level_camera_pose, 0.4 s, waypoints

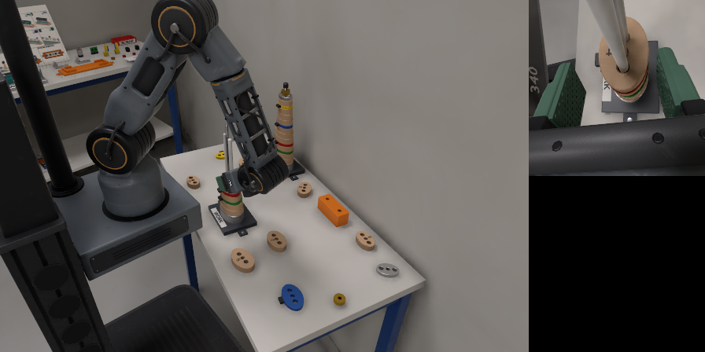R -77 563 821, -45 56 70, 84 -1 55, 66. Base. Camera 723, 0 56 83, 100 0 0
R481641455455556570584499555066 B500500500

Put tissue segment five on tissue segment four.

R484637447438568539553499585066
